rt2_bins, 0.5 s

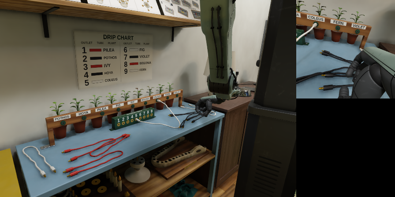R 282 -543 829, 29 29 -91, 82 -57 8, 14, tips 22 33 129, 23 80 131, 8 52 90, -14 48 79. Base. Camera -109 573 1263, 56 -78 -28, -81 -59 1

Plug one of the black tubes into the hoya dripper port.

0 146 151 100 118 114 154 229 128 129 128 128 128 128 128 128 128 128 128 128 128 128 128
